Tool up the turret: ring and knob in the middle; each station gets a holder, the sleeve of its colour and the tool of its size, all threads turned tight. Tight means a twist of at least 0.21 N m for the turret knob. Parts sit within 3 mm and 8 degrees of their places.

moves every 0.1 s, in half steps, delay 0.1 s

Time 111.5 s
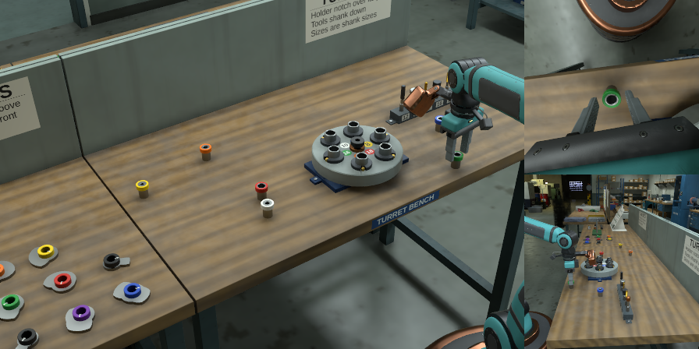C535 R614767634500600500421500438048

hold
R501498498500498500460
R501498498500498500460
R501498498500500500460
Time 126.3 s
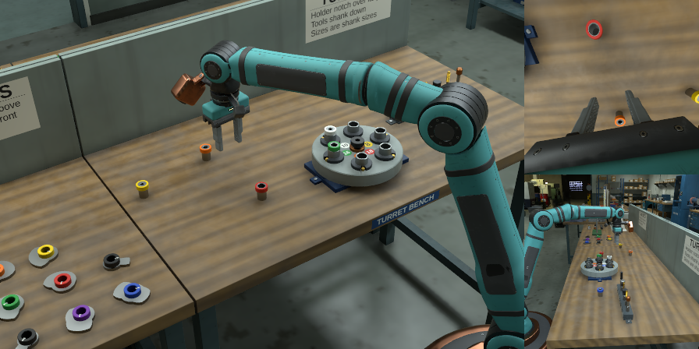C535 R464750628501600501422501438048

R379520460
R377520461
R377520461
R377520461
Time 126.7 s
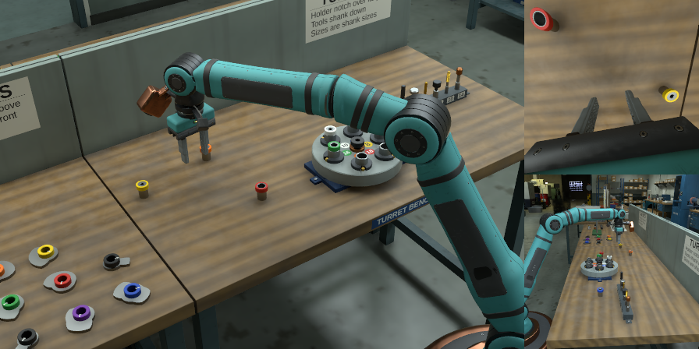C535 R443754621500600500422500438048

R380520461
R382520462
R397520466
R414518473
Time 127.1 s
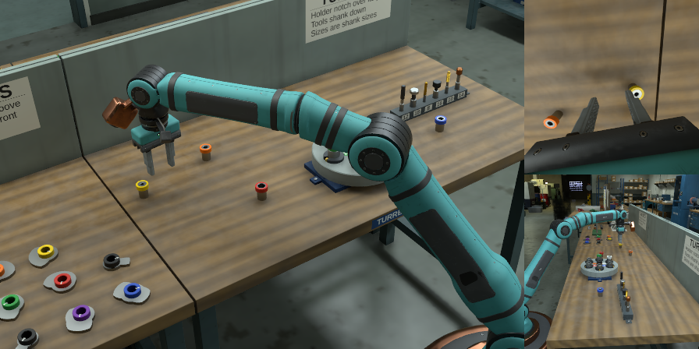C535 R422758615500600500422500438048

R442516480
R466516488
hold
hold
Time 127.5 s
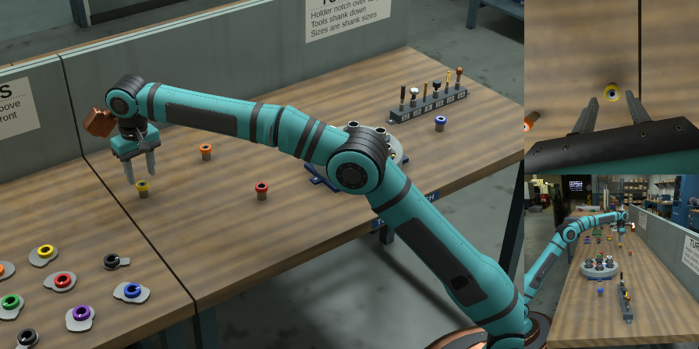C535 R412762612500600500422500438048

R501498498
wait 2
R503512500
R506524499
R506532499
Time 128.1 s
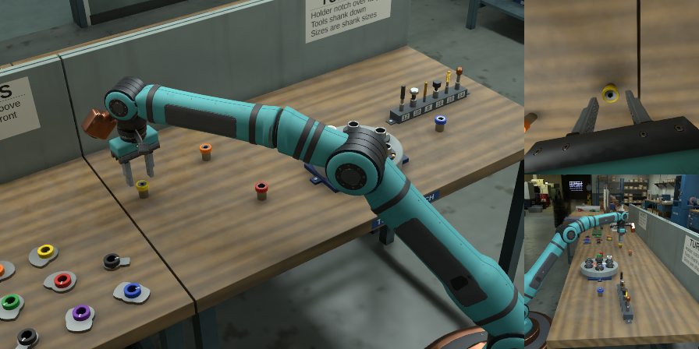C535 R411762612500600500422500438048

R506526499
R503514500
hold
hold
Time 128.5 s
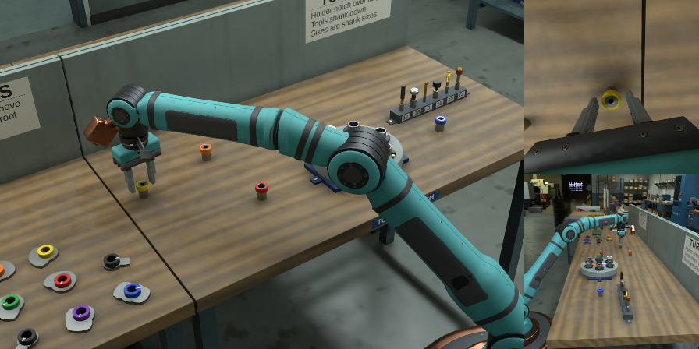C535 R412768612500600500422500438048

R503496500500500500460
R503496500500500500460
R503496500500500500460
R503498500500500500469
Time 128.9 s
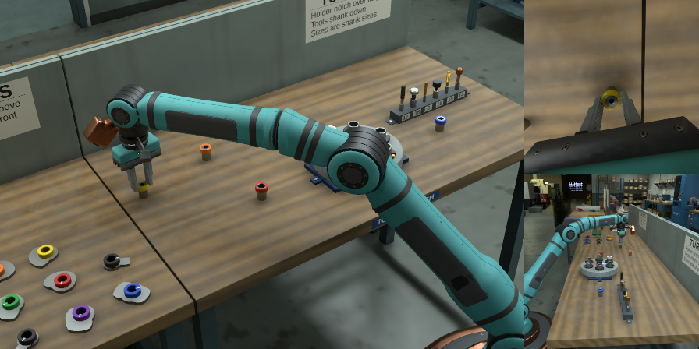C535 R412768612500600500422500438031

R504494498
R506478499
R514456501
R542430508
R574416516
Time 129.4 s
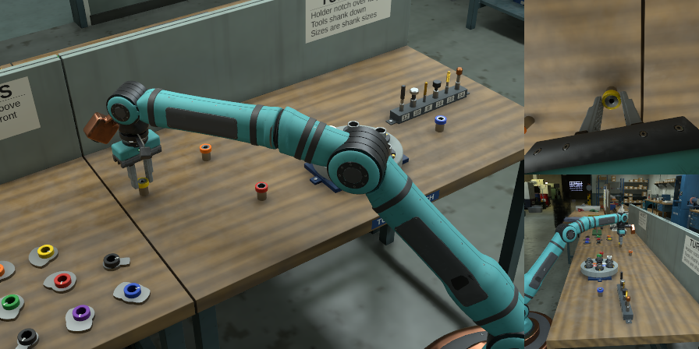C535 R412764612500600500422500438031

R605420525
R622438530
R630458532
R634468530
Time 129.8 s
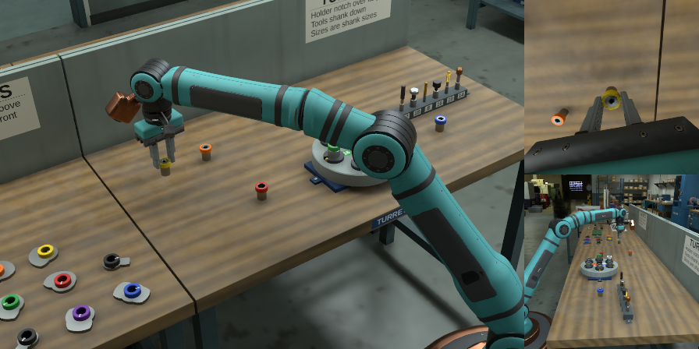C535 R429753616500600500422500438031

R638474533
R638478532
R638480533
R638482532
